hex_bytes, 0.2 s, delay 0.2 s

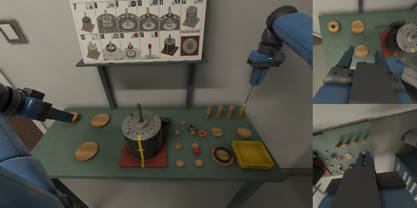R 389 328 521, 0 100 0, 100 0 -4, 9. L -321 304 332, 20 82 54, 94 0 -34, 66. Base. Camera 1314, -3 64 77, 100 5 0

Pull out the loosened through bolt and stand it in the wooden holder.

7FF801813800800800FFF8008008008008008004C4800800800
